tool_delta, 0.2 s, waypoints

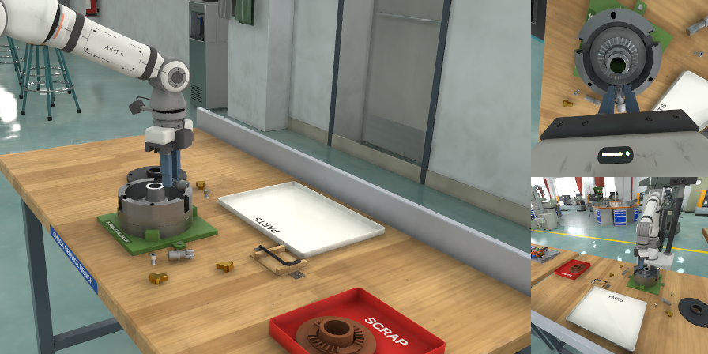R -184 456 1195, 1 100 -1, 43 0 90, 17. Camera 580, 1 35 94, 100 -4 0

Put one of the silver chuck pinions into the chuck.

R505500512500501500483
